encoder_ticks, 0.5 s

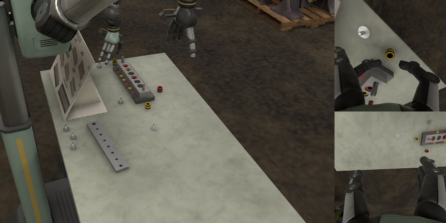R joints -36 138 48 111 -76 34 59, 487 -273 417, 0 0 -100, 0 100 0, 126, tips 0 -75 145, 23 74 147, 0 74 147, -23 74 147. L joints 85 63 -119 105 -58 -10 -14, 429 372 52, 0 0 -100, 81 59 0, 36, tips 0 28 129, 23 -100 131, 0 -26 131, -23 -103 129. Torso joints 881. Base. Camera -77 -1306 1008, 36 71 -60, 91 -41 6
1638,3620,2596,3309,1189,2440,2718,126,0,-75,145,23,74,147,0,74,147,-23,74,147,3020,2765,689,3248,1392,1929,1892,36,0,28,129,23,-100,131,0,-26,131,-23,-103,129,881,0,0,2048

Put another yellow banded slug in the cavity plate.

1638,3621,2596,3308,1189,2441,2718,126,0,-75,145,23,74,147,0,74,147,-23,74,147,2994,2751,686,3227,1418,1922,1884,36,0,28,129,23,-103,129,0,-26,130,-23,-103,129,881,0,0,2048
